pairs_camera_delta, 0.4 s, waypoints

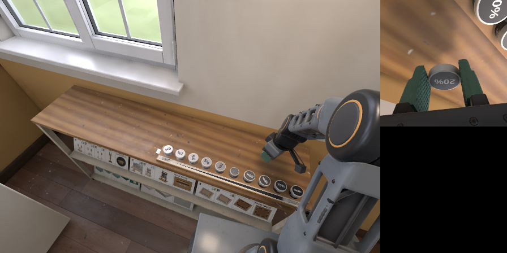R 313 110 717, -6 55 83, -84 42 -34, 40. Base. Camera 718, 0 -64 -77

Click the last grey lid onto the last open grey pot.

position x=-100 y=+30 z=-24 rotation rx=+0.1 ry=-13.5 rz=-16.1 grip=-10
